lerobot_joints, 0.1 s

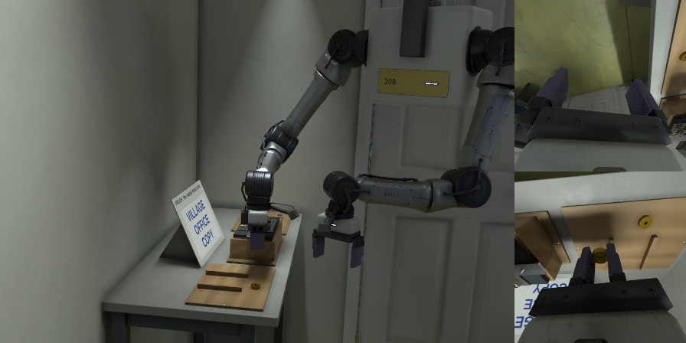R joints 9 34 -33 94 33 -83 -97, 403 -285 95, 1 0 -100, 80 60 1, 22. L joints 21 -1 -42 80 14 -96 41, 449 -2 139, 0 0 -100, 0 -100 0, 94. Torso joints 596. Base. Camera 1644 666 612, -78 -60 -19, -62 79 3
{"right_j1.pos": 8.8, "right_j2.pos": 33.8, "right_j3.pos": -33.3, "right_j4.pos": 93.7, "right_j5.pos": 33.0, "right_j6.pos": -82.8, "right_j7.pos": -97.2, "right_grip.pos": 24, "left_j1.pos": 21.5, "left_j2.pos": -0.7, "left_j3.pos": -41.8, "left_j4.pos": 79.6, "left_j5.pos": 13.8, "left_j6.pos": -96.2, "left_j7.pos": 41.4, "left_grip.pos": 100, "t1.pos": 596.3, "forward.pos": 0.0, "left.pos": 0.0, "turn_left.pos": 0.0}

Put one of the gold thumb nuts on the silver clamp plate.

{"right_j1.pos": 7.1, "right_j2.pos": 42.8, "right_j3.pos": -35.8, "right_j4.pos": 102.1, "right_j5.pos": 38.9, "right_j6.pos": -82.1, "right_j7.pos": -111.3, "right_grip.pos": 1, "left_j1.pos": 21.5, "left_j2.pos": -0.7, "left_j3.pos": -41.8, "left_j4.pos": 79.6, "left_j5.pos": 13.7, "left_j6.pos": -96.2, "left_j7.pos": 41.5, "left_grip.pos": 100, "t1.pos": 596.4, "forward.pos": 0.0, "left.pos": 0.0, "turn_left.pos": 0.0}
